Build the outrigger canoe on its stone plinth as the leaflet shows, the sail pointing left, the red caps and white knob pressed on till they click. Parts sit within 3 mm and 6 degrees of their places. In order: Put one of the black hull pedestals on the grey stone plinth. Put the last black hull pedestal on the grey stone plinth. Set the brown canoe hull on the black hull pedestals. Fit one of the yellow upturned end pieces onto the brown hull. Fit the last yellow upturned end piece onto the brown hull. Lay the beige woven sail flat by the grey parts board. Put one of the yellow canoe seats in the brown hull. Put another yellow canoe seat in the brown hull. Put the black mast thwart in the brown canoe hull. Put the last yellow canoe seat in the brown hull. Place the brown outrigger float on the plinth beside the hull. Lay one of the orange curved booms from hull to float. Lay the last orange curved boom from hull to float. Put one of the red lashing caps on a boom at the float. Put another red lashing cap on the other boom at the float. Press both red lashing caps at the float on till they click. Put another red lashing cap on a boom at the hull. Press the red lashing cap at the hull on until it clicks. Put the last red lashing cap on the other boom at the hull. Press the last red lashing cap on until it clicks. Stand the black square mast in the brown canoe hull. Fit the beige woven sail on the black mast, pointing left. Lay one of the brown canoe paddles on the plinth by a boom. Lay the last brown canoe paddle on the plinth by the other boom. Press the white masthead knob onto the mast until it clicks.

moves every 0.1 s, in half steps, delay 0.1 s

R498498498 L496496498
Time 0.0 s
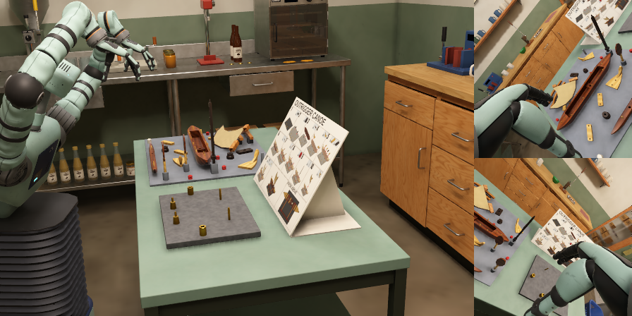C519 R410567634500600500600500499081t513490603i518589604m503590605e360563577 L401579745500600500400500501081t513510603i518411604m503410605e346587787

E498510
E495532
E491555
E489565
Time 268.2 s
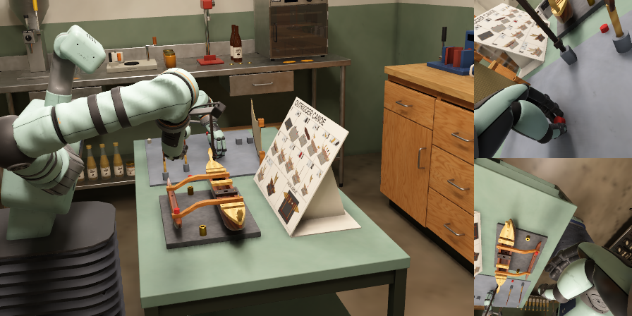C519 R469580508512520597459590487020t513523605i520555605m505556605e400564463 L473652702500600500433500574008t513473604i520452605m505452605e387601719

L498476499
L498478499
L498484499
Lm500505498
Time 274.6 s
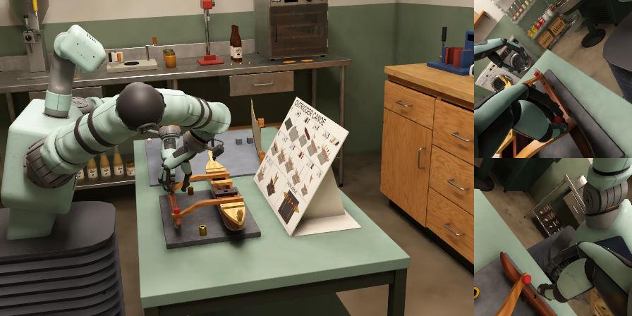C519 R455626556498600505402499478020t513523605i520555605m505556605e449556502 L444636602497600504479495598008t513473604i520452605m505452605e427599693

Re503496511
hold
hold
hold
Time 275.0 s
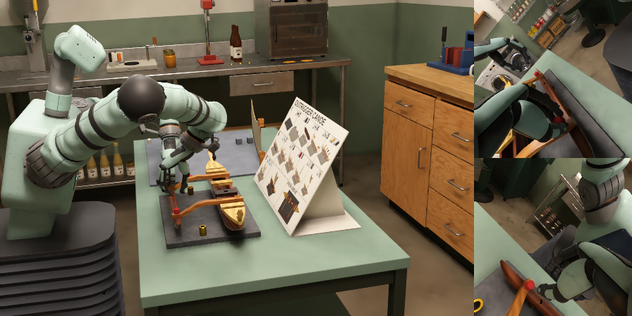C519 R455627555499600500402499480020t513523605i520555605m505556605e449555503 L444636601497600504479495598008t513473604i520452605m505452605e427599693

L496496499505500497500
L496496499509500492500
L494498498511500491500
L495498496510498493500
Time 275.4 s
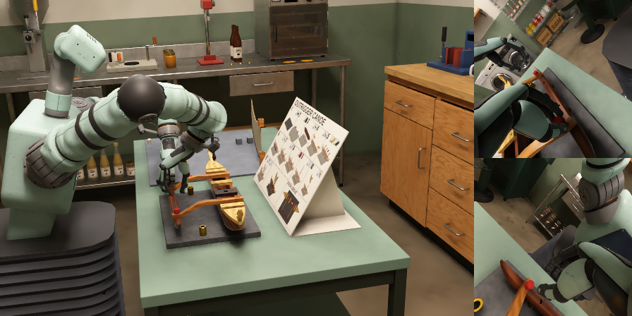C519 R455627555499600500402499480020t513523605i520555605m505556605e449555503 L444636601501600510479491597008t513473604i520452605m505452605e428597692

L497498497507500496500
L498502499
L498504501
L498506501
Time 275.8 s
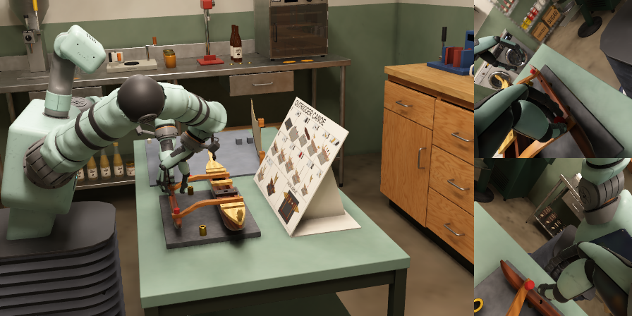C519 R455627555499600500402499480020t513523605i520555605m505556605e449555503 L444637601503599513479488597008t513473604i520452605m505452605e429595690

L498506501
L498506499
L498506499
L498504499
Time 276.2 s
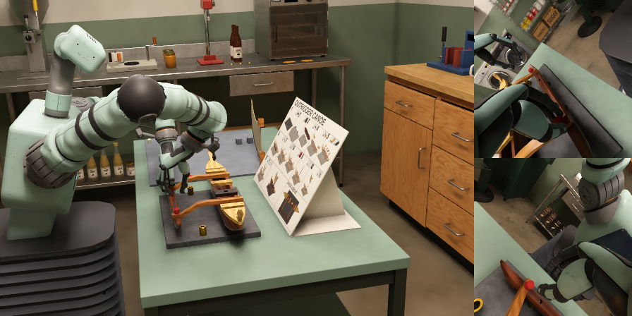C519 R455627555499600500402499480020t513523605i520555605m505556605e449555502 L444639601503599513479488597008t513473604i520452605m505452605e429597690

hold
hold
hold
hold
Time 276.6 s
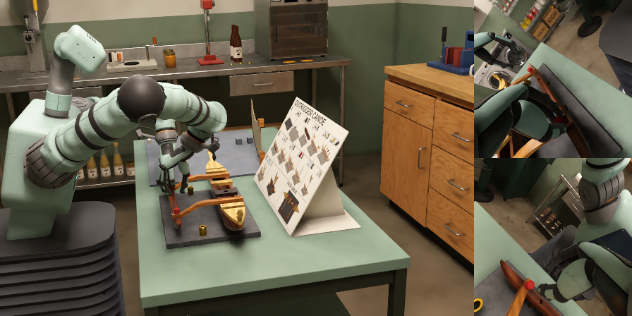C519 R455627555499600500402499480020t513523605i520555605m505556605e449555502 L444639601503599513479488597008t513472604i520452605m505452605e429597690

hold
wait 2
R496508499 Lt500497499i500501500m500502499
R496520499 L498496499t500499500i500501500m500501500
R498528499 L498490499t500501500i500499500m500499500
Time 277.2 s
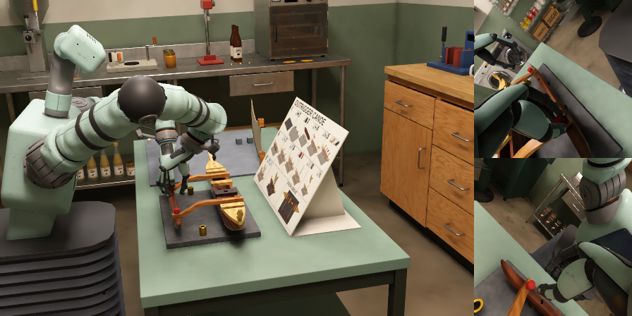C519 R455628555499600500402499480020t513523605i520555605m505556605e449556502 L444639601503599513479488597008t513473604i521452605m505452606e429597690

R498530499 L498484499t500502500i500498500m500498500
R496524499 L498480499t500502500i500497500m500497500
R496514499501500498500 L498482501t500503500i500497500m500497500
R498506499 L498488501t500505500i500493500m500492500
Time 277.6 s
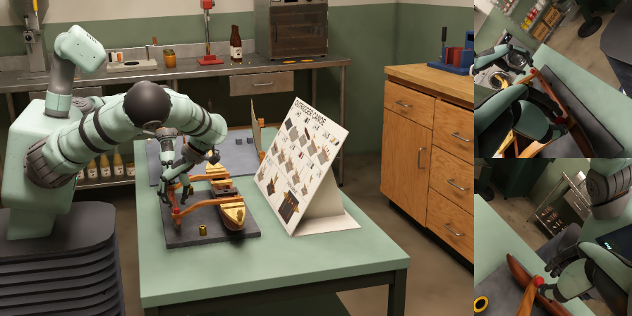C519 R455634555499600500402499479020t513523605i520555605m505556605e451559503 L444636601503599513479488597013t513475605i521450605m505449606e429595690

hold
hold
Rt500503500i500497500m500497500 Lt500495500i499502501m500505500
Rt500506500i500495500m500495500 Lt500493500
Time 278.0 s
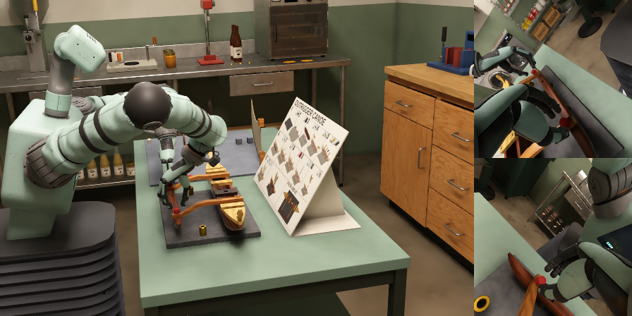C519 R455635555500600500402500479020t513523605i520555605m505556605e452559503 L444635601503599513479488597023t513479605i521444605m505442606e429595690

Ri500495500m500495500 Li500504500m500506499
Rt500506500i500494500m500494500 Lt500495500i500506500m500506500
Rt500505500i500494500m500494500 Lt500495500i500506500m500506500
Rt500505500i500494500m500494500 Lt500495500i500506500m500505500
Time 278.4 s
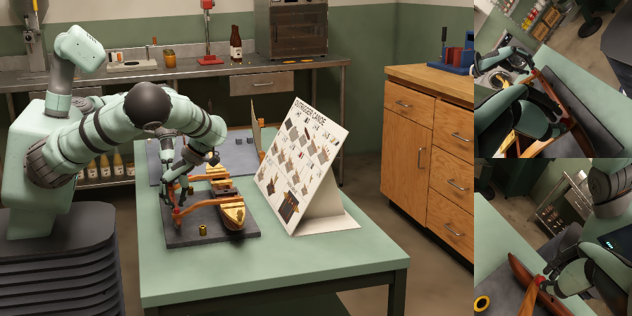C519 R455635555500600500402500480007t513530605i520549606m505549606e452559503 L444635601503599513479488597009t513472605i520449606m505450606e429595690

Rt500506500i500494500m500494500 Lt500495500i500507500m500506500
Rt500504499i500497499m500499499 Lt500495500i500506500m500505500
R498498499t500506498i499496498m500497498 Li500503499m500501499
R498504499t501510497i499494498m500495498 L498502499t500494498i499505498m500503498
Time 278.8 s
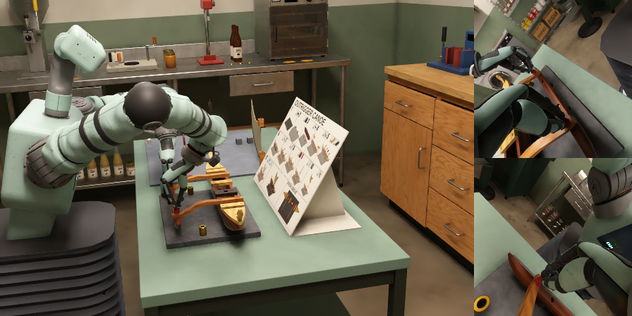C519 R455635555500600500402500480000t513535605i520543605m505544605e452559503 L444635601503599513479488597000t513466605i520456606m505457606e429595690

R498508499t501508498i499495499 L498508499t501491497i499505498m500505498
R498510499t500503499i499497500m500498500 L498510499
R498512499t500505498i499497499m500498499 L498512501t501495499i500501500m500502500
R498512499t501509497i499496499m499497499 L498514501t501491497i499502499m500502499
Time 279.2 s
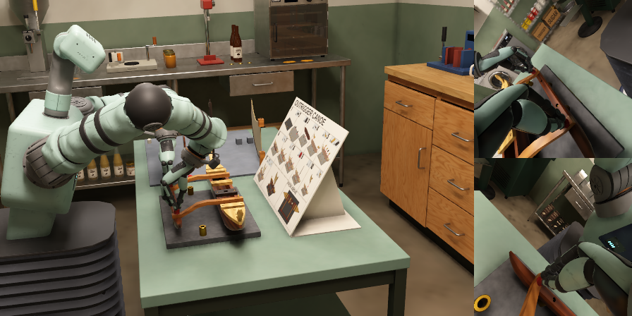C519 R454637555500600500402500480000t513535605i520541605m505541604e452560503 L444637601503599513479488597000t512466605i520461605m505460604e429596690

R500514500t501511496i499496498m499497499 L499514502t501489496i499503499m500503499
Rt501513495 L499514502t502488495
L499512502
R500504500t501506497i499500499m500502500 L499502502t501493497i500499500m500498501
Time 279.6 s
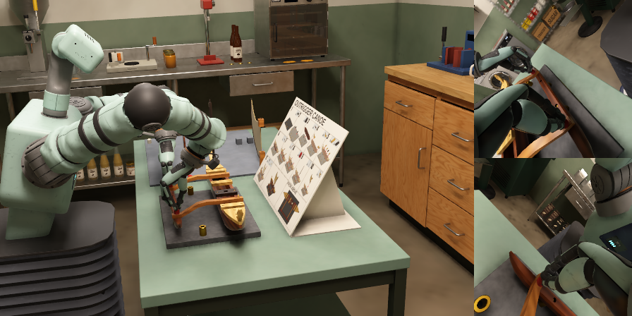C519 R454637555500600501402501480000t512535605i520541605m504540603e452560503 L444637601504599513478488597000t512466605i520461605m505461603e429596690

R500490500t501496500i501508501m501510502 L499490502500500500500t501503499i502489502m501490502
R498468499t500488500i500513501m501514502 L499476502t500510500i501487501m500486502
R496448501t500487501m501512502 L498466501t500511500i501486501m500487501
R494460500i499508500m500507501 L494474500i499492499
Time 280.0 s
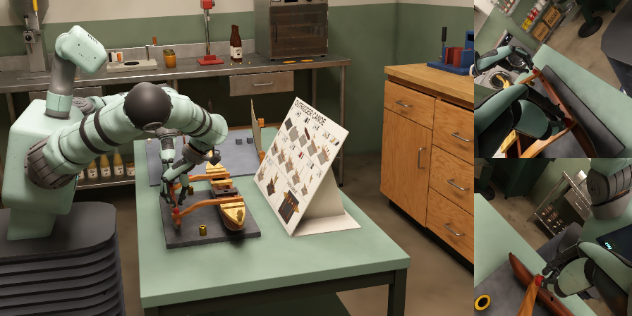C519 R455633555500600500402500480009t513529604i521550606m505551605e451559503 L445634601503599513479488597007t512471604i521452607m506450605e429594690

Rm500503500 Lt500504500i499494499
R498498499
Li500498500
hold
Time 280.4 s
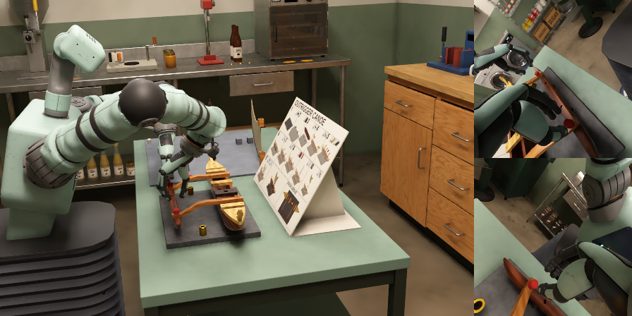C519 R455630555500600500402500480020t513523605i520555606m505556605e450557502 L444632601503599513478488597019t512476604i520445605m506445605e429592690

hold
R498496501
R502490501510496501500
R510480501526492503500
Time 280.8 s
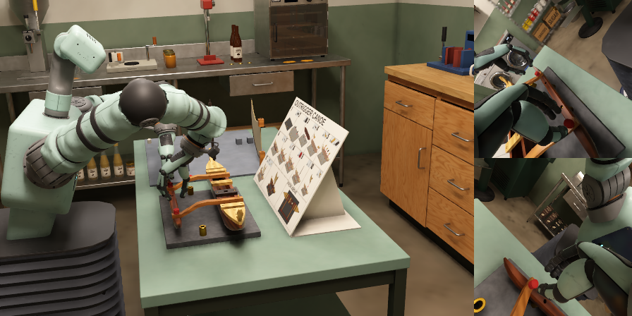C519 R455629555500600501402500479020t513523605i520556606m505556605e450557502 L444632601503599513478488597020t512477604i520444606m506445605e429592690

R520466495544488505500e486526450
R529450486560484501500e476542426
R536432469573480494500e459544413
R541416445580480482500e440544407
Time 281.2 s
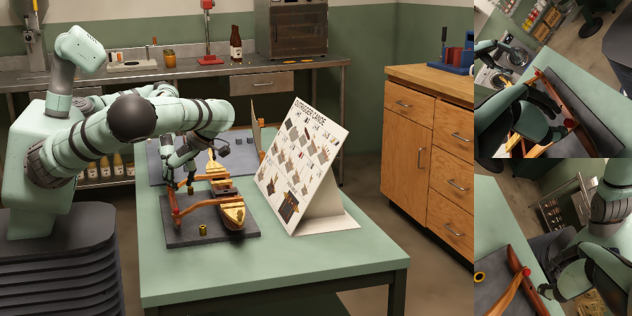C519 R462618553496589545406511469020t513523605i520556606m505556605e443565485 L444632601503599513479488597020t512477604i520444606m506445605e429592690

R538402420584480470500e419544405
R527392393579482457500e401536412
R507384377571484444500e385526424
R484382370557486435500
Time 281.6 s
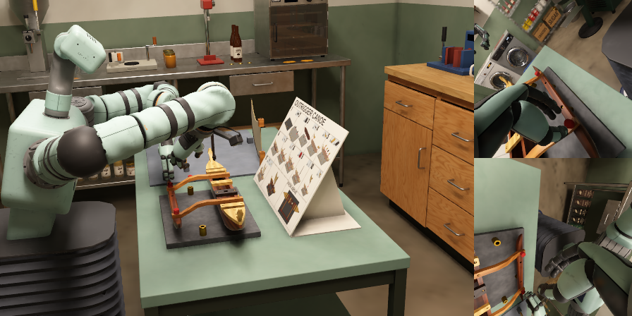C519 R468594532507547588421556476020t513523605i520556606m505556605e421572465 L444632601503599513479488597020t512477604i520444606m506445605e429592690

R461386378543488433500
R447394397528488433500e389494480
R443408419516490440500e404484495
R445426444507492454500e427484501
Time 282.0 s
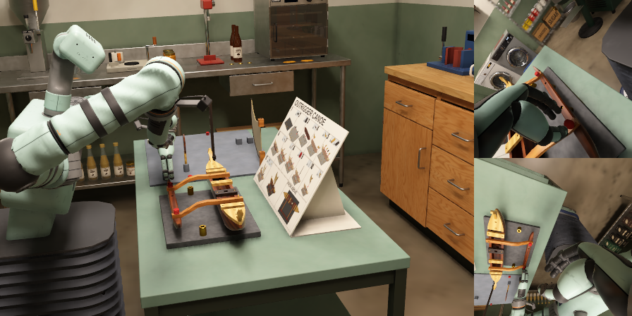C519 R460573511515521597455588488020t513523605i520556606m505556605e401573460 L444632601503599513479488597020t512477604i520444606m506445605e429592690

R458448467503494470500e455490504
R477472485501496484500e478494504
R493490496
hold
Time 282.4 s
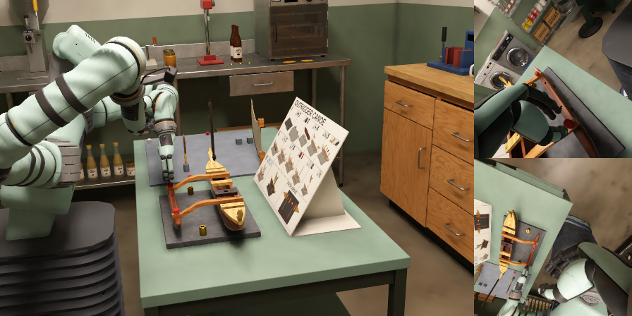C519 R453564504515515598474596489020t513523605i520556606m505556605e388570460 L444632601503599513478488597020t512477604i520444606m506445605e429593690

hold
hold
hold
hold
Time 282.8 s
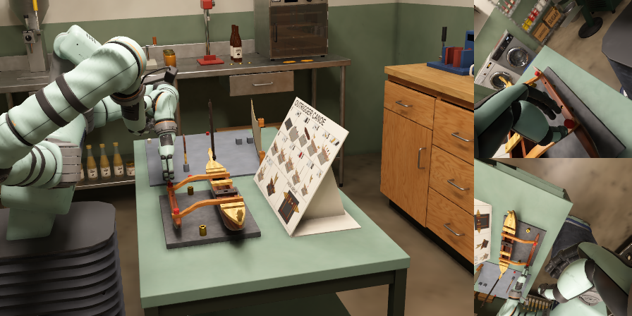C519 R454564504515515598474596489020t513523605i520556606m505556605e388570460 L444632601503599513479488597020t512477604i520444606m506445605e429592690

R497496503
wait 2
L498476508498492499500t500502500i500499500m500498500
L500454521499484498500t500504500i500496500m500496500
L502444549499478498500
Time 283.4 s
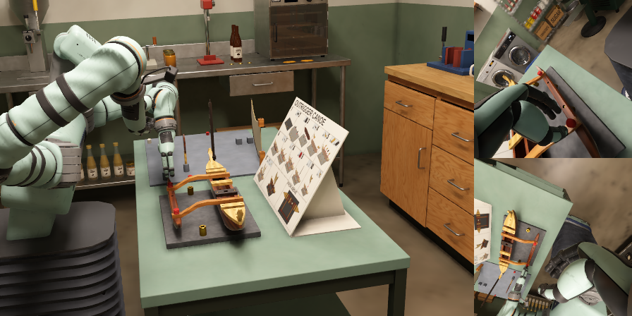C519 R454564504515515598473596489020t513523605i520556606m505556605e388570460 L444629602503599513474489596021t512478604i520444606m506444605e428591691

L505444576497472497500
L505454595497470497500
L507468604499470498500
L508478607499468498500
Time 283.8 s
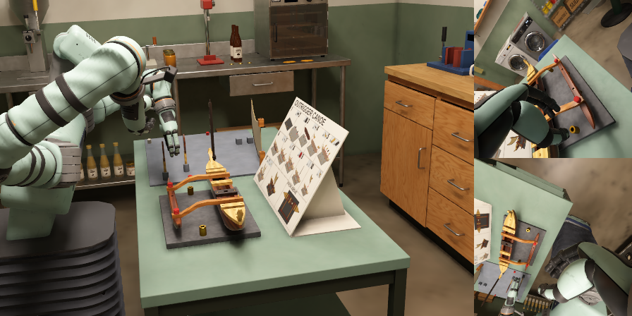C519 R453564504515515598474596489020t513523605i520556606m505556605e388570460 L446618622503599511452492587027t512481604i520440606m506441605e410582707

R498498501 L508482607499468498500
L508486607499468498500
L510490607499468498500
L510494609498468499500
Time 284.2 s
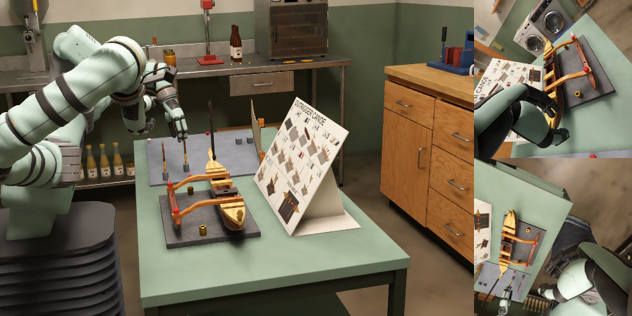C519 R453564504515515598473596489020t513523605i520556606m505556605e388570460 L448615645503600509432495573027t512481604i520440606m506441605e387579716

L508494609498470499500
L508494607499470498500
L508496607499468498500
L508496607499468498500
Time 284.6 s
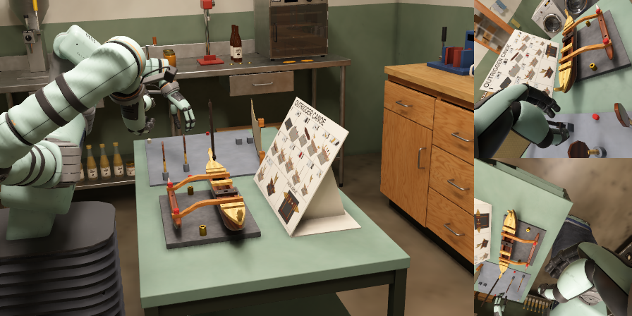C519 R453564504515515598473596489020t513523605i520556606m505556605e388570460 L449615666502600507419497558027t512481604i520440606m506441605e371576718

L508496607499468498500
L507498604501468498500
L509498605501468498500
L508498607498468499500
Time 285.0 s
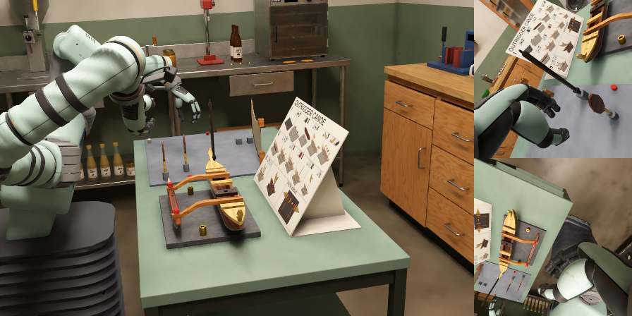C519 R453564504515515598473596489020t513523605i520556606m505556605e388570460 L452615693502600506406499534027t512481604i520440606m506441605e358572715

L508498607498468499500
L509498605499468498500
L509500605501468498500
L509502605501470498500
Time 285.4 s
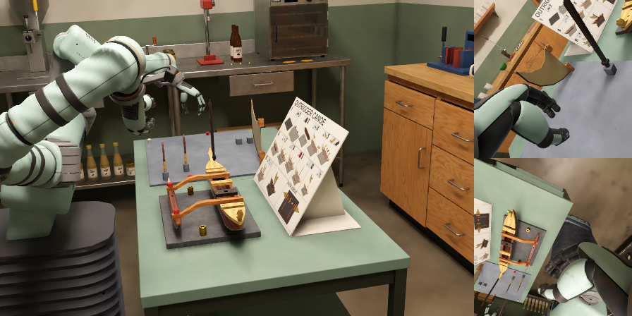C519 R453564504515515598473596489020t513523605i520556606m505556605e388570460 L453615716501600505401501510027t512481604i520440606m506441605e357572715

L509502605498470499500
L509504605498468499500
L509506605500468500500
L509510603501468498500
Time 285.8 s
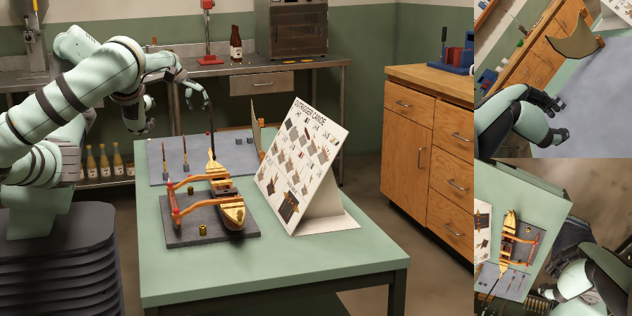C519 R453564505515515598473596489020t513523605i520556606m505556605e388570460 L455616737500600503401501490027t512481604i520440606m506441605e360573716

L509514603501468498500
L509518603500468500500
L510524601500468500500e558530507
L511536597500466500500
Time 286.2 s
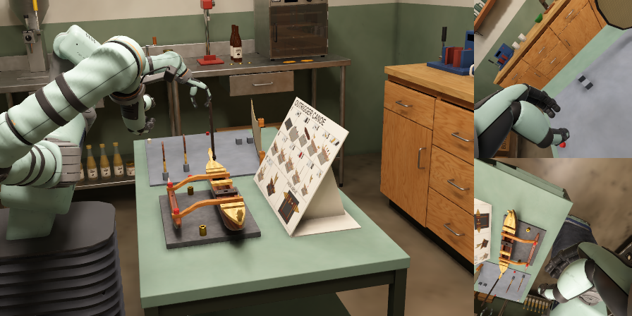C519 R453564505515515598473596489020t513523605i520556606m505556605e388570460 L457619760500600501406500466027t512481604i520440606m506441605e368579718

L513544591500468500500
L510562578500468500500
L509574563500468500500
L505576541502472501500
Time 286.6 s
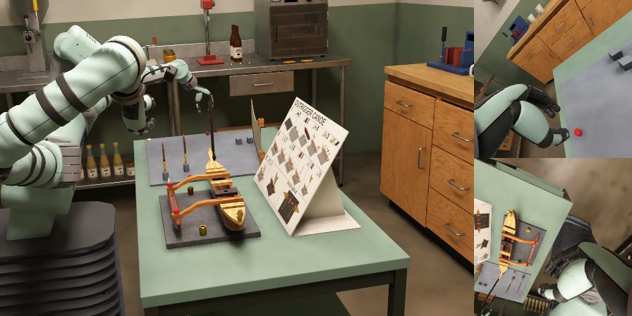C519 R453564505515515598473596489020t513523605i520556606m505556605e388570460 L458631779500600499417500444027t512481604i520440606m506441605e382587719

L503572518502478501500
L503554503502488501500
L501536498
L499518498
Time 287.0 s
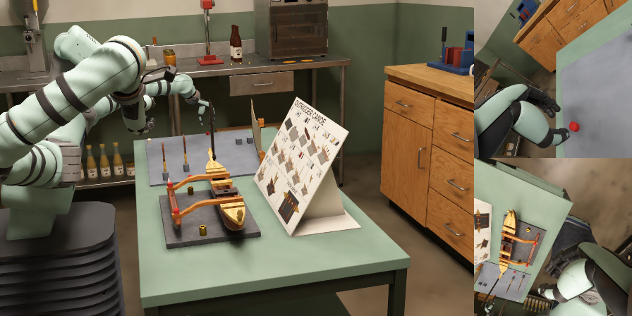C519 R453564505515515598473596489020t513523605i520556606m505556605e388570460 L459645784499600500425499434027t512481604i520440606m506441605e389595718

hold
hold
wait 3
L499496496
hold
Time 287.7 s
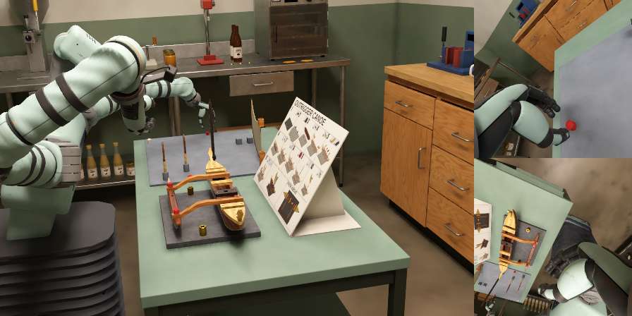C519 R453564505515515598473596489020t513523605i520556606m505556605e388570460 L459647784499600500425499434027t512481604i520440606m506441605e389596718

hold
hold
L499510498499498498500
L497524495
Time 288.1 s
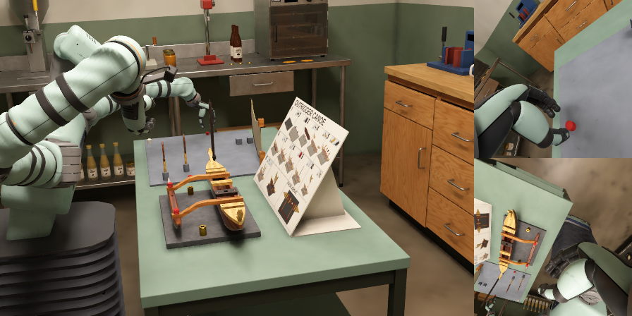C519 R453564505515515598473596489020t513523605i520556606m505556605e388570460 L459647783500600500425500434027t512481604i520440606m506441605e389596718

L497526495
L498520499
L498514499
L499510498
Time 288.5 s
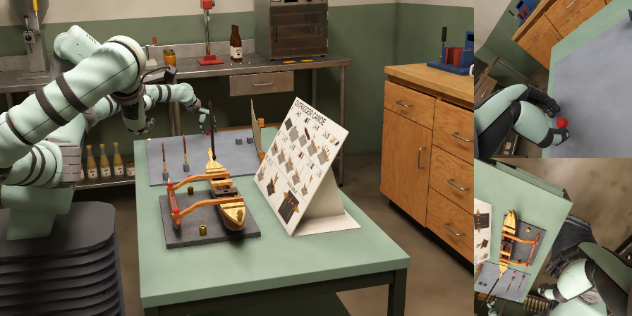C519 R453564505515515598473596489020t513523605i520556606m505556605e388570460 L459653783500600499425500433027t512481604i520440606m506441605e389599718

L499504498
hold
Lt500498500i500503500m500503500
Lt500495500i500506500m500505500
hold
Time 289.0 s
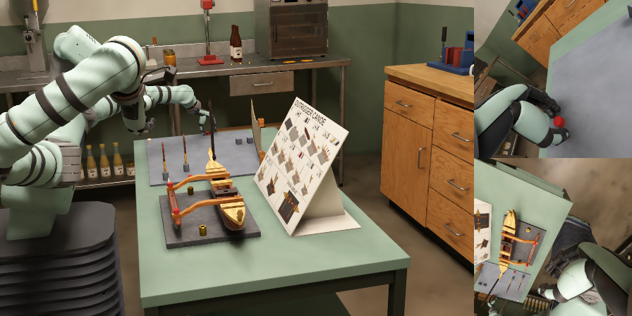C519 R453564505515515598473596489020t513523605i520556606m505556605e388570460 L459654783500600499425500433025t512480604i520441606m506442605e389599718

Lt500496500i500506500m500505500
Lt500497500i500506500m500505500
Lt500497500i500506499m500505500
Lt500497500i500507499m500505500
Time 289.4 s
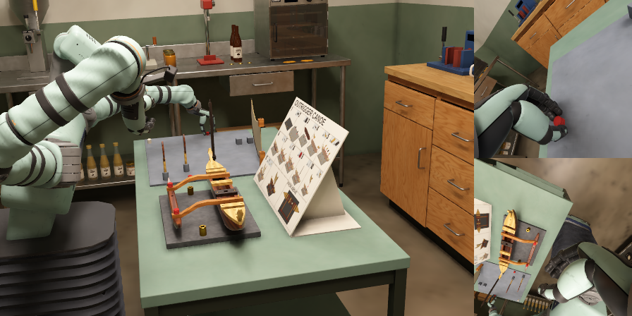C519 R453564505515515598473596489020t513523605i520556606m505556605e388570460 L459654783500600499425500433012t513474604i520450606m506449605e389599718

Lt500497500i500506500m500505500
Lt500501500i500503500m499500500
Lt500496499i499500499m499501499
Lt501491497i499501498m499503498
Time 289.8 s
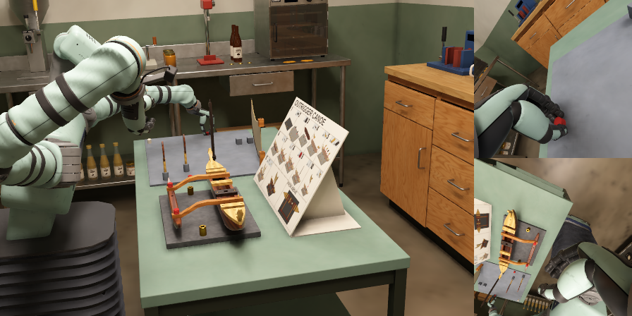C519 R453564505515515598473596489020t513523605i520556606m505556605e388570460 L459654783500600499425500433010t512475605i520453605m505451605e389599718

Lt501490497i499502499m500504498
Lt501493498
L497492497
L497484497
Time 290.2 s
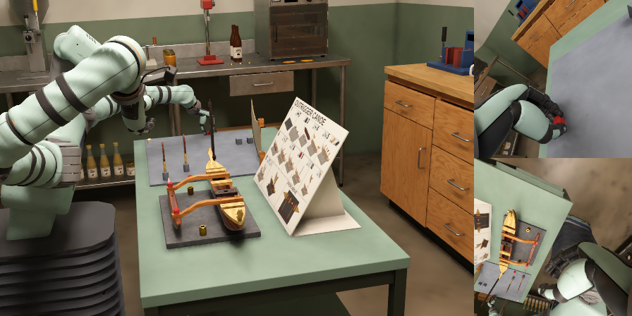C519 R453564505515515598473596489020t513523605i520556606m505556605e388570460 L459654783500600499425500433008t513473604i520452605m505451605e389599718

L498478499
L498476499i499504498
L499474498t500493498
L499476498
